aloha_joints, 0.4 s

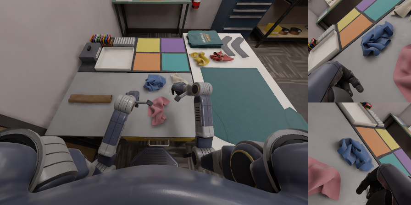R joints 8 11 -9 103 19 -78 -26, 486 -138 876, 4 2 -100, 87 49 5, 15, tips 15 25 124, 16 66 125, 7 43 74, -10 40 66, -21 39 59. L joints -48 0 26 115 -14 -77 20, 431 106 876, 5 0 -100, -100 0 -5, 10, tips 16 -29 123, 16 -64 124, 6 -43 73, -10 -41 65, -21 -39 59. Torso joints 615. Base. Head 0 60. Camera 99 0 1460, 50 0 -87, 0 -100 0
[-0.833, -0.007, 0.457, 2.004, -0.238, -1.346, 0.346, 0.10, 0.016, -0.029, 0.123, 0.016, -0.064, 0.124, 0.006, -0.043, 0.073, -0.010, -0.041, 0.065, -0.021, -0.039, 0.059, 0.146, 0.196, -0.165, 1.800, 0.337, -1.365, -0.448, 0.16, 0.015, 0.025, 0.124, 0.016, 0.066, 0.125, 0.007, 0.043, 0.074, -0.010, 0.040, 0.066, -0.021, 0.039, 0.059, 0.615, 0.000, 0.000, 0.000, 0.002, 1.048]

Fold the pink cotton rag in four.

[-0.893, 0.012, 0.383, 1.930, -0.322, -1.341, 0.482, 0.16, 0.015, -0.025, 0.125, 0.015, -0.068, 0.126, 0.006, -0.043, 0.075, -0.010, -0.041, 0.066, -0.021, -0.039, 0.059, 0.140, 0.297, -0.187, 1.627, 0.466, -1.375, -0.650, 0.16, 0.015, 0.025, 0.125, 0.015, 0.068, 0.125, 0.006, 0.043, 0.075, -0.010, 0.040, 0.066, -0.021, 0.039, 0.060, 0.615, 0.000, 0.000, 0.000, 0.004, 1.047]
